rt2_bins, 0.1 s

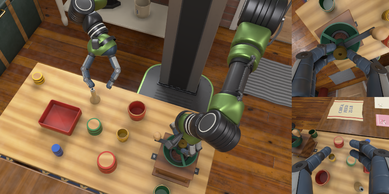R 517 -191 269, 79 21 -57, 26 -97 0, 38, tips 0 -28 145, 12 27 147, -12 27 147. L 598 108 204, 1 0 -100, -57 -82 0, 19, tips 0 20 144, 12 -17 146, -12 -15 146. Base. Camera 927 78 990, -49 -14 -86, -32 95 3

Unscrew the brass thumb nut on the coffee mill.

0 128 128 128 128 128 128 178 128 128 128 128 128 128 128 128 128 128 128 128 127 127 169 247 128 128 128 128 128 127 128 128 128 128 128 128
